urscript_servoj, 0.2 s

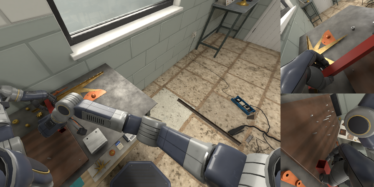R joints -48 56 -35 50 51 -58 -75, 306 393 88, 36 35 -87, -70 71 0, 25, tips 15 18 125, 15 72 126, 6 44 74, -10 40 66, -21 40 59. L joints 66 56 -34 46 66 -102 -79, 440 511 55, -13 -12 -98, -69 72 0, 19, tips 16 -30 124, 21 -64 125, 4 -64 125, -12 -64 122, -27 -63 109. Torso joints 569. Base. Head 0 53. Camera 108 5 622, 60 0 -80, 0 -100 0
servoj([-0.8329, 0.9834, -0.6190, 0.8762, 0.8975, -1.0194, -1.3083]) # right
rq_move(189) # right
set_thumb([0.015, 0.018, 0.125]) # right
set_index([0.015, 0.072, 0.126]) # right
set_middle([0.006, 0.044, 0.074]) # right
set_ring([-0.010, 0.040, 0.066]) # right
set_little([-0.021, 0.040, 0.059]) # right
servoj([1.1462, 0.9800, -0.5865, 0.8026, 1.1464, -1.7731, -1.3720]) # left
rq_move(204) # left
set_thumb([0.016, -0.030, 0.124]) # left
set_index([0.021, -0.064, 0.125]) # left
set_middle([0.004, -0.064, 0.125]) # left
set_ring([-0.012, -0.064, 0.122]) # left
set_little([-0.027, -0.063, 0.109]) # left
set_torso([0.569])
set_base([0.000, 0.000, 0.0000])
set_head([0.0007, 0.9204])

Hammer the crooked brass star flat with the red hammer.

servoj([-0.8228, 0.9698, -0.6159, 0.8789, 0.8983, -1.0058, -1.3184]) # right
rq_move(195) # right
set_thumb([0.014, 0.019, 0.124]) # right
set_index([0.015, 0.069, 0.126]) # right
set_little([-0.022, 0.040, 0.058]) # right
servoj([1.1479, 0.9796, -0.5861, 0.8116, 1.1468, -1.7751, -1.3637]) # left
rq_move(243) # left
set_thumb([0.018, -0.062, 0.110]) # left
set_index([0.020, -0.046, 0.119]) # left
set_middle([0.004, -0.056, 0.122]) # left
set_ring([-0.012, -0.059, 0.120]) # left
set_little([-0.027, -0.061, 0.108]) # left
set_base([0.000, 0.000, -0.0001])
